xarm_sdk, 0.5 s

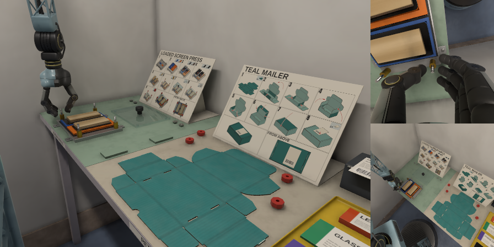R 603 -194 66, 8 0 -100, -10 100 0, 26, tips 0 -25 176, 30 23 178, 0 24 179, -30 23 178. Base. Camera -603 -370 435, 89 -28 -37, -29 -96 1
arm.set_servo_cartesian([603.3, -193.8, 66.3, -179.8, 4.4, -174.3])
arm.set_gripper_position(144)
arm.move_thumb(0.0, -25.3, 176.2)
arm.move_index(30.3, 23.3, 178.2)
arm.move_middle(0.0, 23.9, 178.7)
arm.move_ring(-30.3, 23.3, 178.2)
base.move(0.0, 0.0, 0.0)

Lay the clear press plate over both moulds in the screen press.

arm.set_servo_cartesian([603.9, -297.5, 125.5, -180.2, 2.9, -198.7])
arm.set_gripper_position(152)
arm.move_thumb(0.0, -26.3, 176.1)
arm.move_index(30.3, 24.2, 178.2)
arm.move_middle(0.0, 24.8, 178.7)
arm.move_ring(-30.3, 23.2, 178.2)
base.move(0.1, 0.0, 0.0)
